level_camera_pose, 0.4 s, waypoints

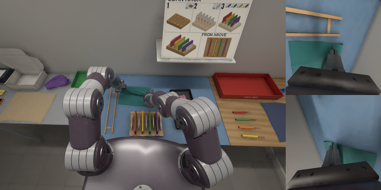R 54 835 540, 5 72 70, -6 70 -71, 2. L -164 821 585, 4 91 41, 8 -41 91, 2. Base. Head 5 57. Camera 1675, 0 84 54, 100 0 0
R513709385505572570494570429002 L459705396504591541508459591002 B500500500 E500500

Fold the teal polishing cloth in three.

R513705385504575566494566426000 L459703396503593537508463592001 E501500
